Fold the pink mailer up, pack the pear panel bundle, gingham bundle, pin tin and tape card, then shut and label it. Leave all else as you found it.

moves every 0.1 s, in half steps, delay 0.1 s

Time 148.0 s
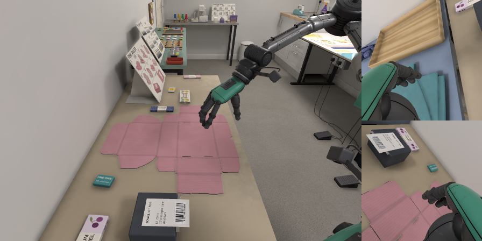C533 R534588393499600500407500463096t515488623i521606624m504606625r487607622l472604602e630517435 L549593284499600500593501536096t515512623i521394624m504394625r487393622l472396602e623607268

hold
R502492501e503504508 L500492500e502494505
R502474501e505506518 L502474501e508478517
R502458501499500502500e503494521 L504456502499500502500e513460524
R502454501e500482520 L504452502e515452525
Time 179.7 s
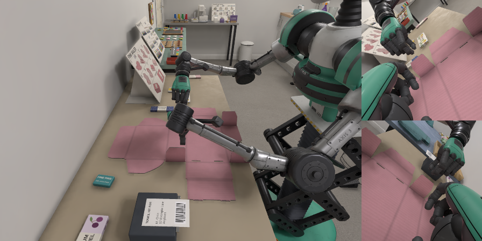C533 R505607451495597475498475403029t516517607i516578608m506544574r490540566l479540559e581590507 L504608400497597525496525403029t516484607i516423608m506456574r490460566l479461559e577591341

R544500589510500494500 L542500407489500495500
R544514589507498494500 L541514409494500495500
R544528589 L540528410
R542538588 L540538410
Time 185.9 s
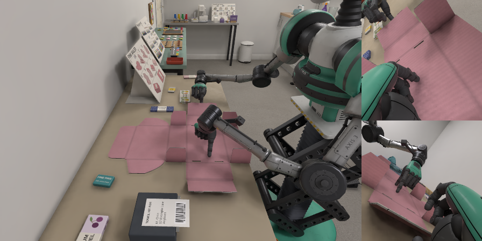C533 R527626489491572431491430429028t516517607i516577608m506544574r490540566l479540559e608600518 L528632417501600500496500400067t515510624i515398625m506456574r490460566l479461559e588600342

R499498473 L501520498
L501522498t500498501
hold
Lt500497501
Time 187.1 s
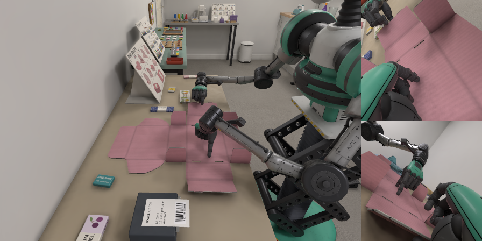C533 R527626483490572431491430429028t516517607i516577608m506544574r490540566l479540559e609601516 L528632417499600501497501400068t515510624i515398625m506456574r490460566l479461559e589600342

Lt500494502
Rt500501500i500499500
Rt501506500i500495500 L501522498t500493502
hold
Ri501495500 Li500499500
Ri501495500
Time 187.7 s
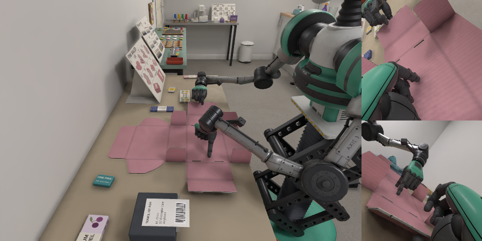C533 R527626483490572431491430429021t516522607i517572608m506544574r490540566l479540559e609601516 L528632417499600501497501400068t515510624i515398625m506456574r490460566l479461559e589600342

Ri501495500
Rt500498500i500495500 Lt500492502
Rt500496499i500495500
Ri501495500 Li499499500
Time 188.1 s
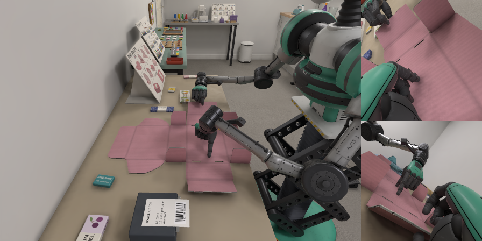C533 R527626483490572431491430429018t516523607i517567608m506544574r490540566l479540559e609601516 L528632417499600500497500400068t515510624i515398625m506456574r490460566l479461559e589600342

Rt500498500i501495500
Rt500499500i501495500
Rt500499500i500495500 Lt500491502
Ri500495500
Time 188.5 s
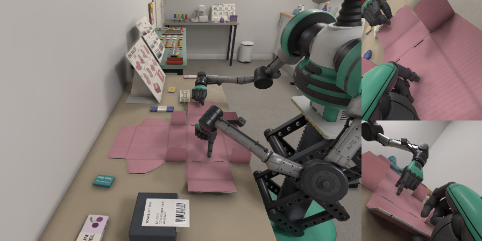C533 R527626483490572431491430429018t516519606i518561608m506544574r490540566l479540559e609601516 L528632417499600500497500400068t515510624i515397625m506456574r490460566l479461559e589600342

Ri500495500 Li500501500
Ri501495500
Ri501495500
Ri500499499
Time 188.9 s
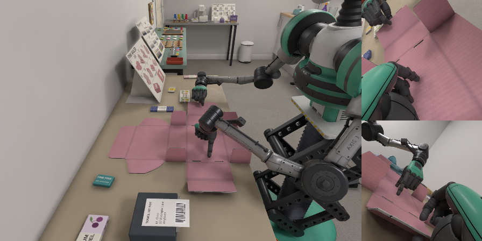C533 R527626483490572431491430429016t517518606i519555608m506544574r490540566l479540559e609601516 L528632417499600500497500400068t515510624i515397624m506456574r490460566l479461559e589600342

Rt500504500i500497498m500500499r500500499 Lt501490502i500502500
Rt500502500i500498500m500500501r500500501 Li500504501
Rt500504500r500500501 Li500505502
Rt501505500 Li500507502
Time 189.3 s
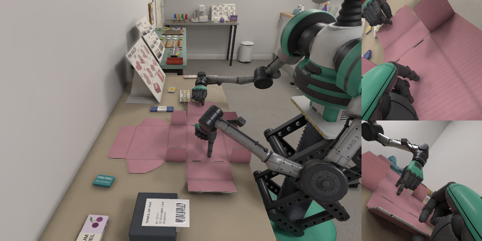C533 R527626483490572431491430429012t517521606i519552607m506543574r490540566l479539559e609601516 L528632417499600500497500400068t515510624i515397624m506456574r490460566l479461559e589600342

Li500509502
Rt500501500 Lt500489503i500509502
Rt500502499i501496498m500500499r500500498 Lt500488503i500510502
Rt500506498i501493496m500500497r500500497l500500497 Li500511502
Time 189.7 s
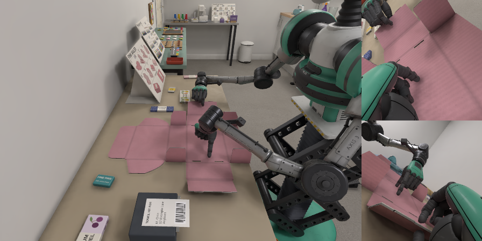C533 R527626483490572431491430429007t517525606i519551608m506543574r490540567l479539559e609601516 L528632417499600501497501400068t515510623i515398625m506456574r490460566l479461559e589600342

Rt501509497i502491494r500500497 Lt500488503i500512503
Rm500500497r500500497 Lt500487503i500513503
Rt501508498i502493496m500500497r500500497l501501498 Li500514503
Rm500500497r500500497l501501498
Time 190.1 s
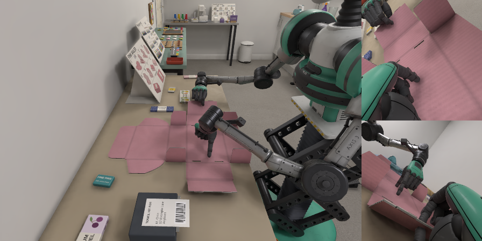C533 R527626483490572431491430429000t518531605i520546605m507544571r490540564l479540556e609601516 L528632417499600501497501400067t515510624i515399625m506456574r490460566l479461559e589600342

Rm500500497l501501498 Lt501486503
Ri502492494m500500497r500500497l500500498
hold
Rm500500497r500501497l500500498
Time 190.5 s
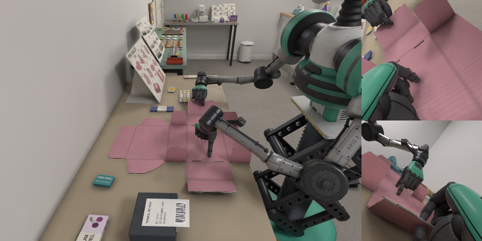C533 R527626483490572431491430429000t517533607i520547607m507544568r490541560l479541554e609601516 L528632417499600501497501400067t515510624i515399625m506456574r490460566l479461559e589600342

Lt501485504
Li501513503
Rm500500497r500501498l500501499
Lt501484504
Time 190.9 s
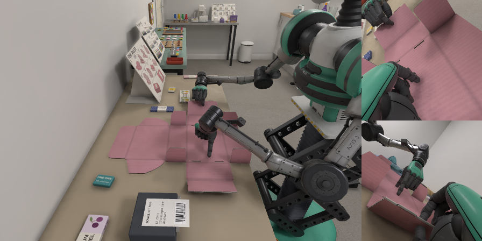C533 R527626483491572431491430429000t517533607i520547607m507545567r490541558l479541552e609601516 L528632417499600501497501400067t515510624i515399625m506456574r490460566l479461559e589600342

hold
hold
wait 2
R496488494510502498500
R495470487524500496500
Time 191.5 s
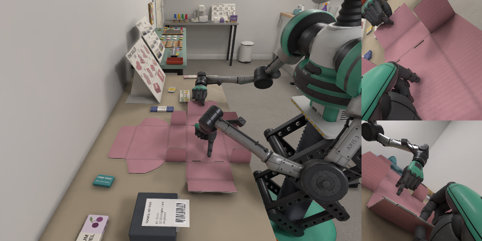C533 R527626483491572432491431428000t517533607i520547607m507546565r490542556l478542551e609601516 L528632417499600501497501400066t515509624i515399625m506456574r490460566l479461559e589600342

R494458480534500494500
R496454476536500495500 Lt501484503
R497454470536500495500
R496456463534500494500
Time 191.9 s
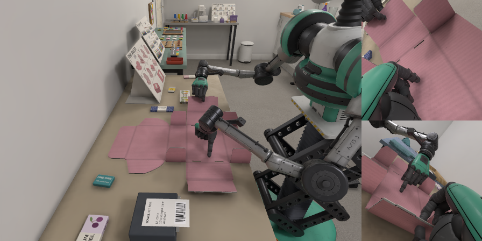C533 R527618480493587452489451413000t518533607i520547607m507546565r490542556l478542551e611598521 L528632417499600501497501400067t515509624i515399625m506456574r490460566l479461559e589600342

R495458458534502494500 Lt501483503
R495460454533502496500
R497464445533500496500 Li501512502
R496472434534500494500t499505494i502491493m500499499r499501499
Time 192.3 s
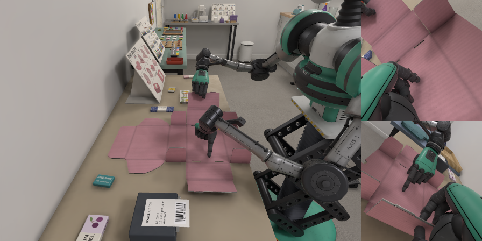C533 R526609471496597476487476404000t518533608i520547607m507546564r490542556l478542551e606594525 L528632417499600501497501400067t515509624i515399625m506456574r490460566l479461559e589600342

R495476427534500494500
R496478425533500496500 Li501513503
R497486445524502496500 Lt501483504
R497494474510502498500
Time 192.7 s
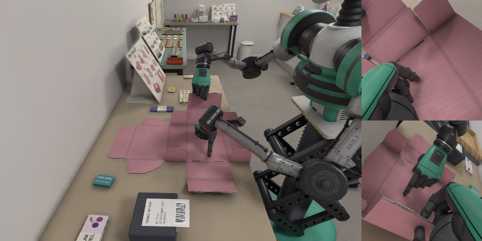C533 R526604458500600501487501401000t518532608i520546607m507546563r490543556l478542551e592590521 L528632417499600501497501400066t515509624i515399625m506456574r490460566l479461559e589600342

L502524496
hold
hold
R499502513496500500500t500506496i502493494m500499500 Lt500484503
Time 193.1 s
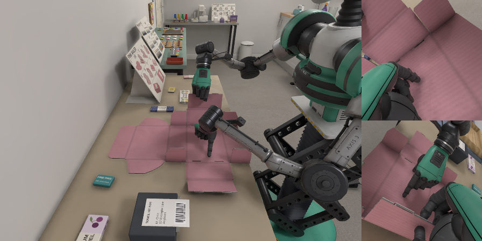C533 R526603456500600504486504401000t517532608i520546607m507546563r490543556l478542551e589589519 L528632417499600501497501400065t515508624i516399625m506456574r490460566l479461559e589600342

R497506525491500500500t500503498i501497497 L502526496i500513502
R499506530488500501500t500499500i500500501m500500501 L502528496
R499506530488500501500i500501500
R497506530489500499500t500497499i500501500
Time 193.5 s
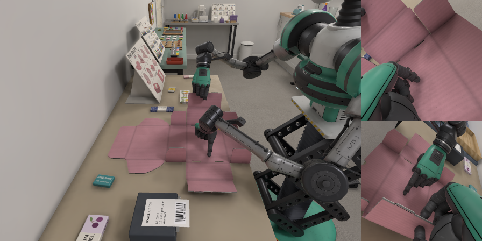C533 R526604461499600497486497401000t517532608i520547608m507546563r490543556l478542551e593589522 L528632417499600501497501400066t515509624i515399625m506456574r490460566l479461559e589600342

R495506529488500501500t500497499i500502500
R496508527479500501500t500496500i499503501m500500499
R497510525472502502500t499492500i498515501m500500502r500498504l500499502
R497510525468502503500t499488499i498517500m500497505r500499504l501498505
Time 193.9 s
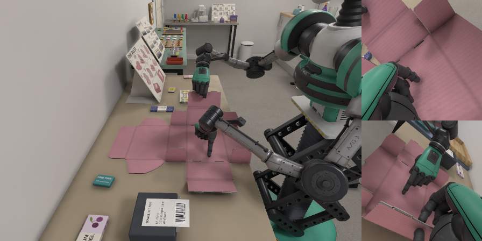C533 R526605467498599484487484402006t517527607i519550608m507546563r490543556l478542551e599590524 L528632417499600501497501400066t515508624i515399625m506456574r490460566l479461559e589600342

R497510525465502504500t498488503i497523499m500496507r500498507l500499504
R497510525464502505500t498488507i498517500m500499508
R495512524464502505500i499511500m499500506r500500503l500500502
R495512524465502504500r500500502
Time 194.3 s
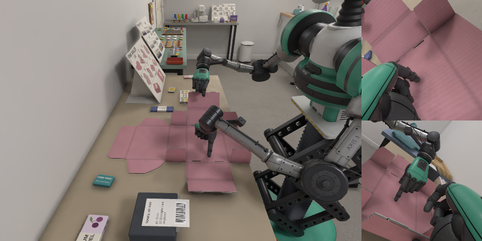C533 R526606471493591460486459410031t515513612i516575608m507543571r490540563l478540556e607595524 L528632417499600501497501400066t515509624i515399625m506456574r490460566l479461559e589600342

R495512524465502504500t500499500r500500502
R496512527467502504500t501502498m500500501r500500502l500500502
R497508534470502503500t501503495r500500502
R495500557479504501500t501504495
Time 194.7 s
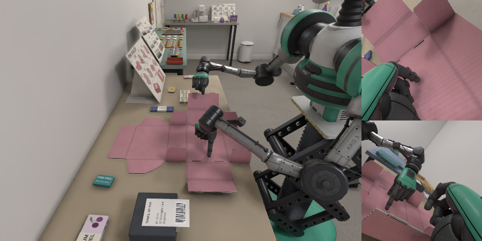C533 R526608476489578438487437423034t515511613i516577608m506543574r490541565l478540558e612599520 L528632417499600501497501400066t515508624i515399625m506456574r490460566l479461559e589600342

R495492577490504502500t501505495
R510478564t500504497l501499501
R530466534505498498500
R555454501512492497500 Lt500484503
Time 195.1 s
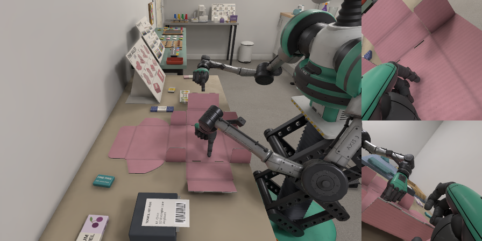C533 R528604489486573433487432428029t516517607i516577608m506543574r490541566l478539559e613598522 L528632417499600501497501400066t515509624i515399625m506456574r490460566l479461559e589600342

R571448476515490496500
R575456458515490496500
R571470447515490496500
R562490434512490497500
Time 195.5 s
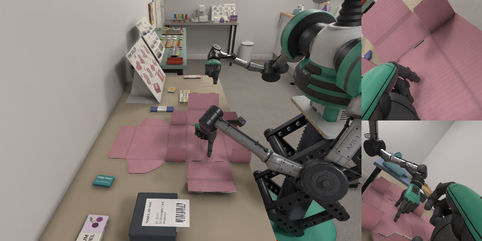C533 R544595484492580441490441420028t516517607i516577608m506543574r490541566l479539560e623596526 L528632417499600501497501400066t515509624i515399625m506456574r490460566l479461559e589600342

R556508423511492496500
R553522415510494498500
R549530410510494498500e536504490
R547532409510494498500
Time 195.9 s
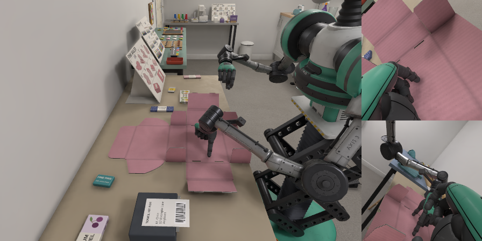C533 R557597467496586448494448415028t516517607i516577608m506543574r490541566l479539560e632597525 L528632417499600501497501400066t515509624i515399625m506456574r490460566l479461559e589600342

R548534412509496500500
R547536414509496500500
R542542420507496499500
R526564446504498500500
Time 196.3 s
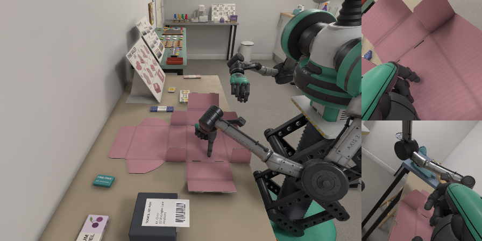C533 R567605448498589455497455411028t516517607i516577608m506543574r490541566l479539560e638598523 L528632417499600501497501400066t515508624i515399625m506456574r490460566l479461559e589600342

R509584476
R492582494
R478562499 Lt501485503
R469524501
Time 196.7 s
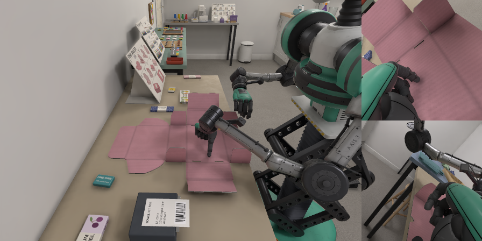C533 R569620443498590456497456410028t516517607i516577608m506543574r490541566l479539560e642599520 L528632417499600501497501400066t515509624i515399625m506456574r490460566l479461559e589600342

R466492502
R462472502
R455464501
R444464502
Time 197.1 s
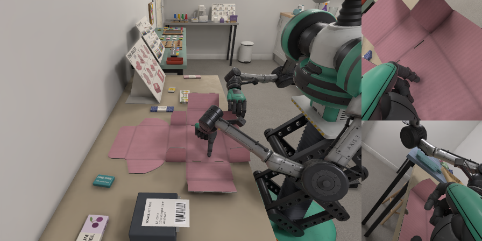C533 R562618443498590456497456410028t518517607i516577608m506543574r490541566l479539560e636601519 L528632417499600501497501400066t515509624i515399625m506456574r490460566l479461559e589600342

R435468502
R428478502t495500500 Li502513503
R426488503
R426500503t494499500
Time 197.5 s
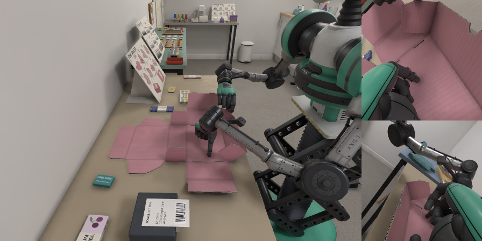C533 R550612443498590456497456410027t519518607i516577608m506543574r490541566l479539560e623602518 L528632417499600501497501400066t515508624i515399625m506456574r490460566l479461559e589600343

R428510502500498500500t494498500
R437518501
R449522500t496498500
R469516501 Lt501485503
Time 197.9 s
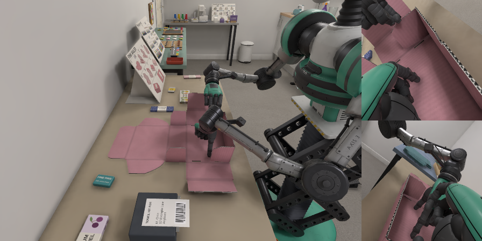C533 R537613444499590456497456410027t514518607i516577608m506543574r490541566l479539560e610602515 L528632417499600501497501400066t515508624i515399625m506456574r490460566l479461559e589600342

R487508500t499498500
hold
Rt501498500
hold
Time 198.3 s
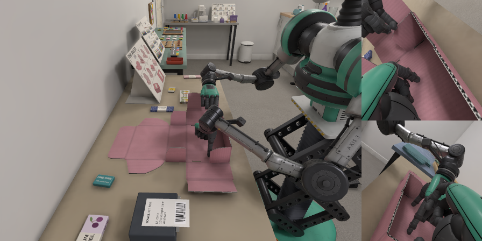C533 R535614444498590456497456410028t513517607i516577608m506543574r490541566l479539560e608602513 L528632417499600501497501400066t515508624i515399625m506456574r490460566l479461559e589600342

R497502501
R503484499t502498500
R507464499
R510452498
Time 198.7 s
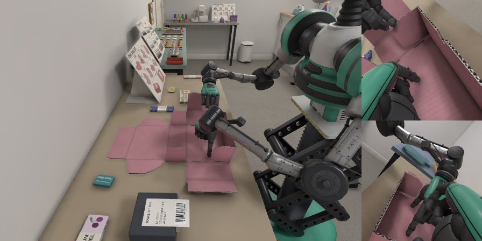C533 R535611444498590456497456410029t515516607i516577608m506543574r490541566l479539560e608602514 L528632417499600501497501400066t515509624i515399625m506456574r490460566l479461559e589600342

R503452499500500500500t501500499
R464466501500500513500t501501500
R420482502501500525500
R398490501503500532500
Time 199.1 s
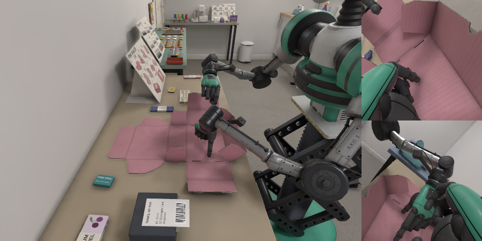C533 R532602444492590457500457410029t516516607i516577608m506543574r490541566l479539560e605600515 L528632417499600501497501400066t515508624i515399625m506456574r490460566l479461559e589600342

R395492502503500532500
R395496502502500529500
R395502502501500525500
R395512502501500516500
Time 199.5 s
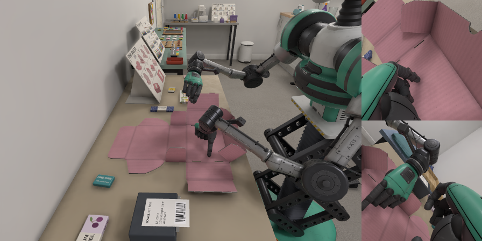C533 R509601445473587458510459409029t516516607i516577608m506543574r490541566l479539560e592597510 L528632417499600501497501400066t515509624i515399625m506456574r490460566l479461559e589600342

R395522503500502509500 Lt500486503
R400532501
R411542502
R442566501
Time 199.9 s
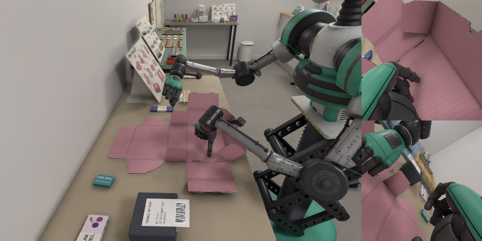C533 R488605445468585458512460409029t516516607i516577608m506543574r490541566l479539560e578590501 L528632417499600501497501400066t515508624i515399625m506456574r490460566l479461559e589600342

R473586501
R500582500
R515558501
R524524500502500505500
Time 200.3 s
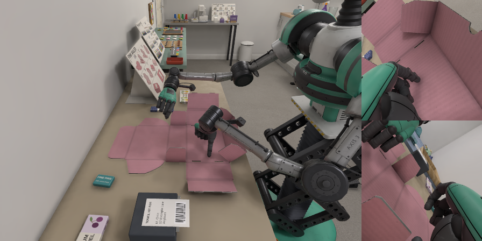C533 R484620445468585458512460409029t516516607i516577608m506543574r490541566l479539560e574588496 L528632417499600501497501400066t515508624i515399625m506456574r490460566l479461559e589600342

R529494500501500507500
R536474499501500512500
R540466499499500515500
R549466499500500513500 Li500513503
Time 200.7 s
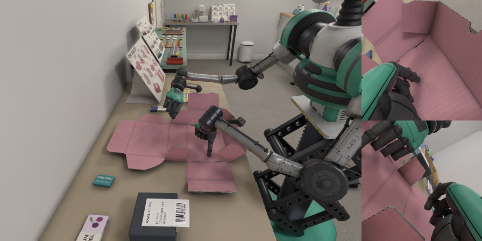C533 R490618445461583459515462409029t514517607i516577608m506543574r490541566l479539560e581594500 L528632417499600501497501400066t515509624i515399625m506456574r490460566l479461559e589600342

R558472499500500509500
R565482498
R568492497498500499500
R567504498t507500500 Lt500486502
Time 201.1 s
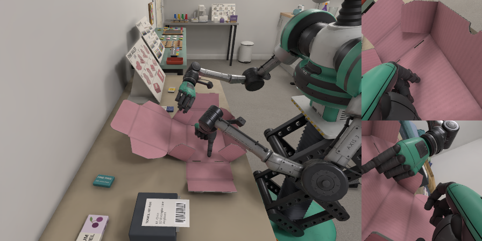C533 R503611445455580460518464409028t511517607i516577608m506543574r490541566l479539560e592599506 L528632417499600501497501400065t515509624i515400625m506456574r490460566l479461559e589600342

R564516499t508500500 Li501512502
R561532498t509500500
R552542498t509499500 Li501511502
R531540499t509498500
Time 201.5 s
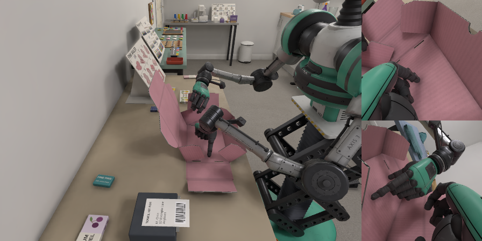C533 R517612445455580460518464408027t513518606i516577608m506543574r490541566l479539560e605603511 L528632417499600501497501400066t514509624i515399625m506456574r490460566l479461559e589600343

Rt508498500 Lt501485503
R492520498 Li502513503
Rt504498500 Lt502485503
hold
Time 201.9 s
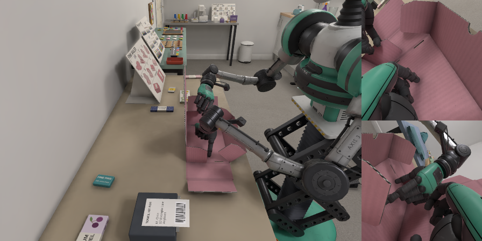C533 R520614445455580461517465408027t519518606i516577608m506543574r490541566l479539560e610604512 L528632417499600501497501400066t514509624i514399625m506456574r490460566l479461559e589600343

Rt502498500 Li502513503
Rt501498500
Rt500498500 L500524496t501491502i501508502
L500500496t501490502i501509502m500500499l500500499
Rt499498500 L498472495t501485503i501514503m500500497r500500497l500500497
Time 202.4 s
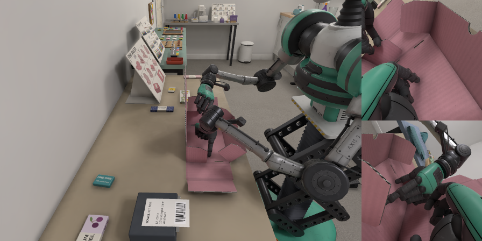C533 R520615444455580461517465408028t519517606i516577608m506543574r490541566l479539560e610604512 L528632417499600500498500400066t514509624i514399625m506456574r490460566l479461559e589600343

L492436494505502498500t501482502i501518502
Rt500497500 L488414488512502499500t500506498i500493498m500500501r500500501l500500501
R496514500 L489412481515500496500t500511498r500500502l500500502
L491424476517496492500e494492495
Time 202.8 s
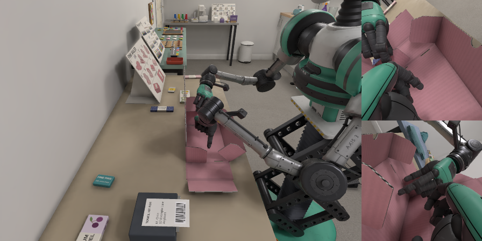C533 R520615444456581461517465408028t516517607i516577608m506543574r490541566l479539560e610604512 L527621415500600504497504400043t515493626i515414628m506456572r490460564l479461557e586598341

L495450469521492488500m500500501r500499501l500500501
L502474463524490482500
L504488458525488479500
L505492456525488479500
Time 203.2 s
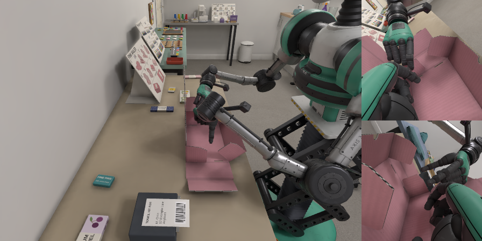C533 R520615444456580460517464408029t516516607i516577608m506543574r490541566l479539560e610604512 L527608410507598519503519402062t515506625i515401625m506457574r490460566l478461559e588597339

L508494455525488479500
L507494457526488477500
Rt502499500 L507494457526486477500
L507496461523488480500
